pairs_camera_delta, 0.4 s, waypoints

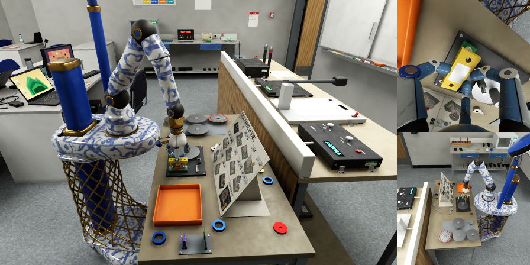R -98 129 1120, 0 88 47, -5 -47 88, 32, tips 0 -33 133, 13 14 129, -13 14 129. Base. Camera 1512, 0 -88 -47

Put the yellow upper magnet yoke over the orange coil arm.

position x=+0 y=+8 z=+4 rotation rx=-0.3 ry=+0.0 rz=-0.1 grip=-14 thumb thumb_x=+0 thumb_y=+13 thumb_z=-6 index index_x=-4 index_y=-8 index_z=-4 middle middle_x=+4 middle_y=-8 middle_z=-5 | base forward=+0 left=+0 turn_left=+0.0
